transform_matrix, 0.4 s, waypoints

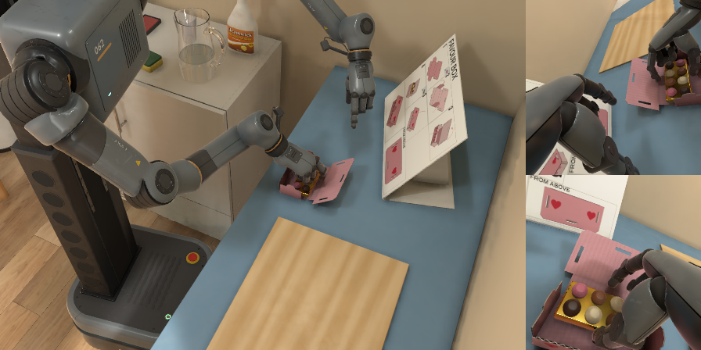R 527 147 33, 16 23 -96, 95 -29 9, 39, tips 17 8 123, 27 83 125, 6 45 64, -14 43 57. L 612 313 144, 3 -7 -100, -38 92 -8, 61, tips 17 7 123, 28 -99 125, 6 -44 75, -13 -40 66. Base. Camera 658 -809 1136, -17 63 -76, 96 26 0
right matrix: 0.260 0.952 0.160 0.527 0.928 -0.293 0.229 0.147 0.265 0.089 -0.960 0.033; gripper: 0.039; thumb: 0.017 0.008 0.123; index: 0.027 0.083 0.125; middle: 0.006 0.045 0.064; ring: -0.014 0.043 0.057
left matrix: -0.925 -0.379 0.034 0.612 -0.381 0.922 -0.071 0.313 -0.005 -0.079 -0.997 0.144; gripper: 0.061; thumb: 0.017 0.007 0.123; index: 0.028 -0.099 0.125; middle: 0.006 -0.044 0.075; ring: -0.013 -0.040 0.066
base: 0.000 0.000 0.000

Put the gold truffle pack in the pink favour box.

right matrix: 0.260 0.952 0.160 0.523 0.929 -0.292 0.229 0.148 0.265 0.089 -0.960 0.071; gripper: 0.040; index: 0.027 0.084 0.125; middle: 0.006 0.044 0.074; ring: -0.013 0.040 0.066
left index: 0.028 -0.099 0.124; ring: -0.013 -0.040 0.067
